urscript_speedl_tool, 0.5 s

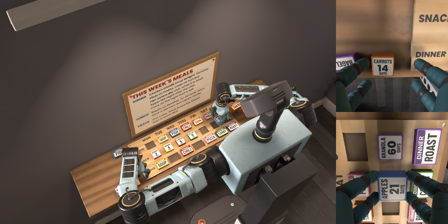R 233 1397 940, 1 100 -1, 50 -1 -87, 36, tips 19 -25 130, 19 27 131, -19 27 131, -19 -26 131. L -183 1403 617, 1 100 0, 88 -1 47, 63, tips 19 39 131, 19 -40 131, -19 -39 131, -19 40 131. Base. Camera 1461, -2 82 58, 100 3 0

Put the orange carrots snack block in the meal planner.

speedl(in_tool([-0.016, -0.001, 0.011, 0.00, 0.00, 0.01]), a=5) # right
rq_move(206) # right
set_thumb([0.000, 0.000, 0.000]) # right
set_index([0.000, 0.000, 0.000]) # right
set_middle([0.000, 0.000, 0.000]) # right
set_ring([0.000, 0.000, 0.000]) # right
speedl(in_tool([-0.003, -0.014, 0.014, 0.00, 0.00, 0.00]), a=5) # left
rq_move(111) # left
set_thumb([0.000, 0.000, 0.000]) # left
set_index([0.000, 0.000, 0.000]) # left
set_middle([0.000, 0.000, 0.000]) # left
set_ring([0.000, 0.000, 0.000]) # left
set_base([0.000, 0.000, 0.000])
